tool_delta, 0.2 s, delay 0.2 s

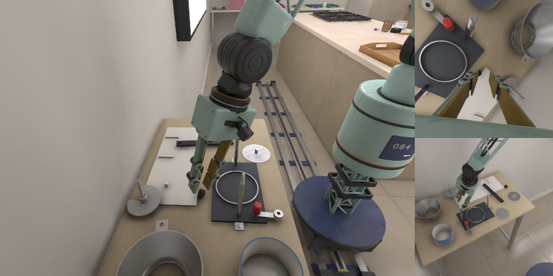R -27 448 392, -29 95 -13, -83 -31 -47, 35. Camera 527, -1 60 80, 100 2 0

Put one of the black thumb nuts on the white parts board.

R501485511515494443500
